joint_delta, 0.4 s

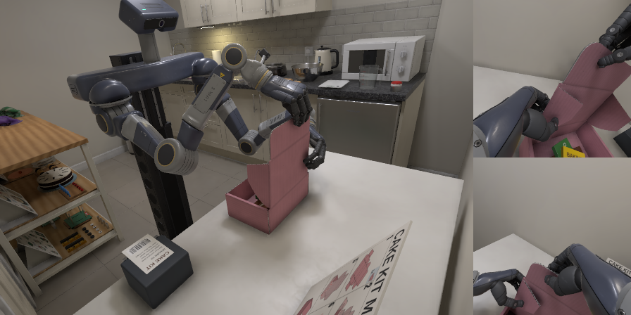R joints -2 79 -37 77 30 -91 44, 602 60 297, 17 29 -94, 97 12 21, 0, tips 16 40 124, 22 52 126, 3 50 124, -13 48 121, -26 48 109. L joints 19 37 -13 84 63 -75 23, 589 88 149, -5 -88 -47, -100 6 -1, 10, tips 15 -40 121, 21 -63 124, 4 -67 124, -12 -67 121, -28 -70 110. Torso joints 553. Base. Camera 943 -572 546, -62 65 -45, 76 65 -11

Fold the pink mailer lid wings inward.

R500496498500498500502500t500537479i497476487m501492496r501496499l502498499 L497508501486500506497490t502486495i500510498m500507499r500504500l500505500 B500500500
